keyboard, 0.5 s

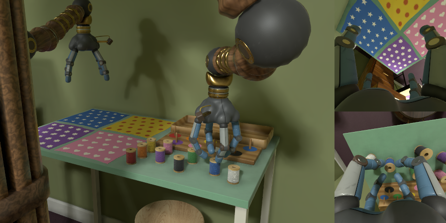R 149 382 899, -1 100 0, -19 0 98, 44, tips 0 -33 177, 32 0 176, 0 30 176, -31 0 176. L -355 215 1371, 0 100 0, 89 0 -45, 195, tips 0 110 179, 110 0 179, 0 -110 179, -110 0 179. Base. Camera 1232, 0 27 96, 100 0 0

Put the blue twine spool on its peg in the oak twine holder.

R> d1 f26 z8 thumb 0 1 -1 index -1 0 0 middle 0 -1 -1 ring 1 0 0
